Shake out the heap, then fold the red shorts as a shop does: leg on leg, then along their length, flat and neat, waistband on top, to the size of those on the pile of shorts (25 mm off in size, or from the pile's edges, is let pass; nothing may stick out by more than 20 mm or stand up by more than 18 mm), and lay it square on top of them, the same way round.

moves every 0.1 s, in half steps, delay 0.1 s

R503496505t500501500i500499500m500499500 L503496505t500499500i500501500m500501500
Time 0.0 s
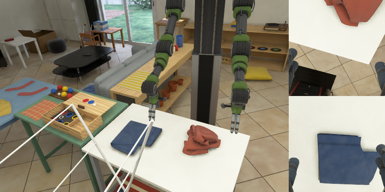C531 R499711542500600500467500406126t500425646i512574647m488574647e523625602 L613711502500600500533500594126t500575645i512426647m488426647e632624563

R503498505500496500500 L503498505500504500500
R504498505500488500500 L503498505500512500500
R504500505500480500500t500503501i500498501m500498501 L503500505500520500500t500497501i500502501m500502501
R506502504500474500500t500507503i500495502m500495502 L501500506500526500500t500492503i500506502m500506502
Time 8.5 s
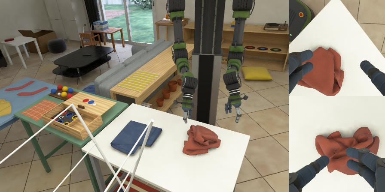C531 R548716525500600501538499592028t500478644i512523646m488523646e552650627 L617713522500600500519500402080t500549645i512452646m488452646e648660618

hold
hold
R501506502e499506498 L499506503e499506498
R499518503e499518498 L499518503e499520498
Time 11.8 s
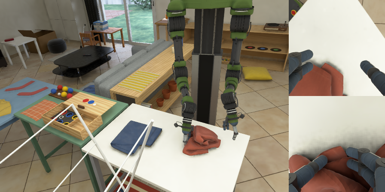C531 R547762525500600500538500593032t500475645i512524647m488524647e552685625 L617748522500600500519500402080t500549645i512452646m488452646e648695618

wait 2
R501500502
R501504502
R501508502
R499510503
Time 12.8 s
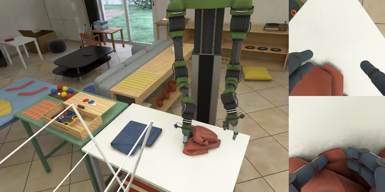C531 R547764525500600500538500593032t500475645i512524647m488524646e552684624 L617748522500600500519500402080t500549645i512452646m488452646e648695618

Rt500500501
Rm500500501
Rt500500501
hold
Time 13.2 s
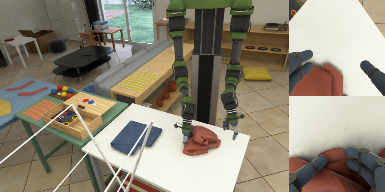C531 R547764525500600500538500593032t500475646i512524647m488524646e552684624 L617748521500600500519500402080t500549645i512452646m488452646e648695618

Rt500499500
hold
R499498503
R497492504
R495484504498496501500
R491484504497494499500
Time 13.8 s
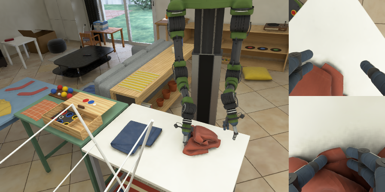C531 R547763525500600500538500593032t500475646i512524647m488524647e552685625 L617748522500600500519500402080t500549645i512452646m488452646e648695618

R489488505497490499500
R489494505500490500500
R488498503500488500500
R492504502500490500500
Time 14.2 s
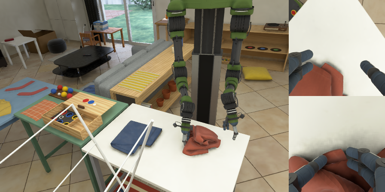C531 R546762525500600499533501594032t500474646i512524647m488524647e551685627 L617748522500600500519500402080t500549645i512452646m488452646e648695618

R495508503500492500500
R499508503500494500500
hold
hold
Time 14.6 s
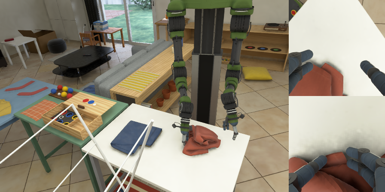C531 R545763525500600500529500596032t500474646i512524647m488524647e551685627 L617748522500600500519500402080t500549645i512452646m488452646e648695618

R499498503
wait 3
R501500502
R501502502
R501506502
R500506500
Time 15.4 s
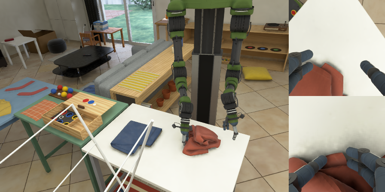C531 R545763526500600500529500596032t500474646i512524647m488524647e550685627 L617748522500600500519500402080t500549645i512452646m488452646e648695618

R498508501
R499508503
R499508503
R499508503
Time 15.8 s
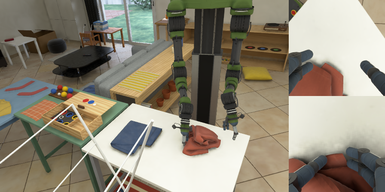C531 R545764525500600499529501596032t500475646i512524647m488524647e550685626 L617748522500600500519500402080t500549645i512452646m488452646e648695618

R499510503
R499498503
hold
Rt500499500
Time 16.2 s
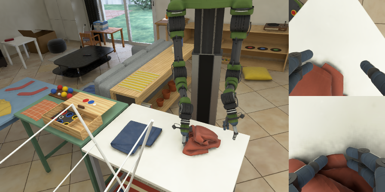C531 R545764525500600499528501596031t500476645i512524647m488524647e550685626 L617748522500600500519500402080t500549645i512452646m488452646e648695618

hold
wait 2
R502500504
R504502503
R505502502
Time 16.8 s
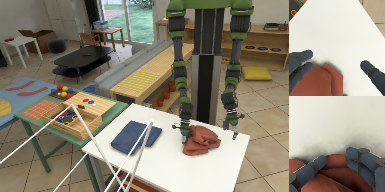C531 R545764525500600499529501596032t500475645i512524647m488524647e550685626 L617748522500600500519500402080t500549645i512452646m488452646e648695618

R505504502
hold
R503504501502500499500
hold
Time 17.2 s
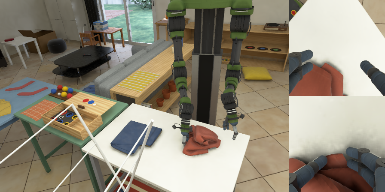C531 R545765525500600499529501596032t500475645i512524647m488524647e551685626 L617748522500600500519500402080t500549645i512452646m488452646e648695618

hold
R502506504t500502501i500498500m500498500
Rt500505499i500495499m500494498
Rt500513496i500489497m500488496
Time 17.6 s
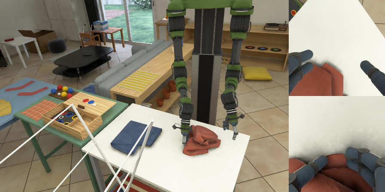C531 R545765525500600500529500596031t500476645i512523647m488524647e551685625 L617748522500600500519500402080t500549645i512452646m488452646e648695618

Rt500517494i500486496m500485496
Rt500514495m500488497
Rt500507498
R501500502t500500501i500498500m500498500
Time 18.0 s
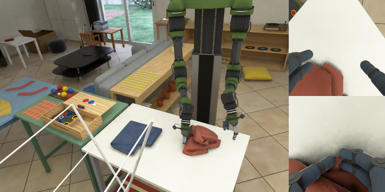C531 R546765525500600500529500596002t500491640i512511643m488510643e551685625 L617748522500600500519500402080t500549645i512452646m488452646e648695618

R501502502t500498502i500501501m500501501
R501504502t500496503i500502502m500502502
Rt500495503i500503502m500503502
R499506503
hold
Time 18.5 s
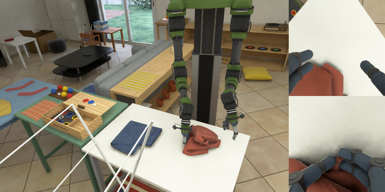C531 R546765525500600500529500596006t500489642i512512645m488512645e551684625 L617748522500600500519500402080t500549645i512452646m488452646e648695618

R499506503t500495502i500502501
Ri500503501m500502501
Rt500495503m500503502
Rt500495503i500503502m500504502
R500506504t500497502i500501501m500501501
R500506504t500501500i500497499m500497499
R500506504t500509497i500491497m500491497
Rt500512495i500489496m500488496
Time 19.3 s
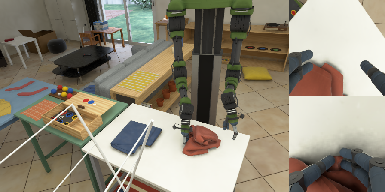C531 R546765525500600500529500596004t500490643i512511645m488511645e551684625 L617748522500600500519500402080t500549645i512452646m488452646e648695618

R500504504t500512495i500489496m500488496
Rt500514493i500488495m500488495
Rt500516492i500487494m500486494
R500504504t500520488i500483492m500483491
Rt500521488i500482492m500482491
R499506503
hold
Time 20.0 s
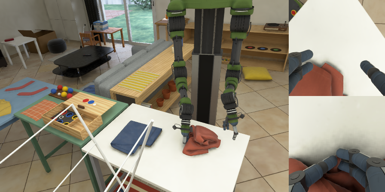C531 R546765525500600500528500596000t500493642i512507644m488508644e551684625 L617748522500600500519500402080t500549645i512452646m488452646e648695618

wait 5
R500504504
hold
hold
hold
R500506504
hold
hold
hold
hold
R497496504
R493492503501502502500
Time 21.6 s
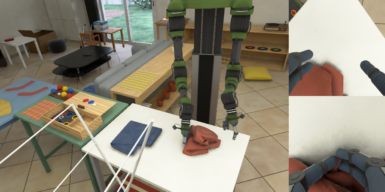C531 R546765525500600500528500596000t500493642i512507644m488508644e551684625 L617748522500600500519500402080t500549645i512452646m488452646e648695618

R486484504
R480478505501504502500
R474474506500504500500
R469474505500506500500
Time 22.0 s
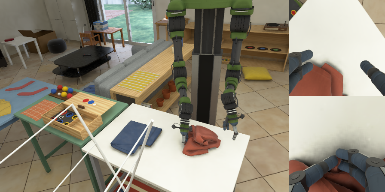C531 R543763525500600500530500595000t500493641i512507644m488508644e550685626 L617748522500600500519500402080t500549645i512452646m488452646e648695618

R462474504500508500500
R455476503500508500500
R448476502500508500500
R441478501500508500500
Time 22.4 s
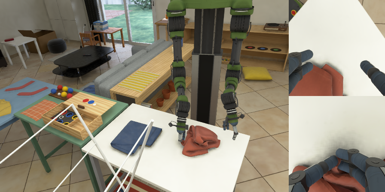C531 R538760526500600500533500594000t500493641i512507644m488508644e549686627 L617748522500600500519500402080t500549645i512452646m488452646e648695618

R436478501500510500500
R435480502500510500500
R435478502501510502500
R435478504501510502500
